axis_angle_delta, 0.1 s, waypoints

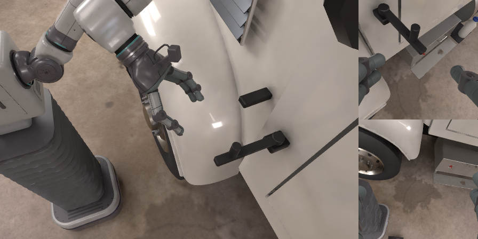R 332 -65 1663, 7 79 -61, 95 13 27, 126, tips 0 -75 146, 12 74 147, -12 74 147. L 477 589 1620, 56 47 -68, 73 -68 13, 83, tips 0 49 145, 12 -48 146, -12 -55 147. Camera 737 471 2038, -50 20 -84, 35 94 1

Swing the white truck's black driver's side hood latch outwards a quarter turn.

right position: -0.1 0.0 0.0; rotation: 0.48 -0.87 -0.10 0.1
left position: 0.0 -0.1 0.1; rotation: -0.36 -0.44 0.82 0.7; gripper: 8.0; thumb: 0.0 0.0 0.0; index: 0.0 0.0 0.0; middle: 0.0 0.6 0.0
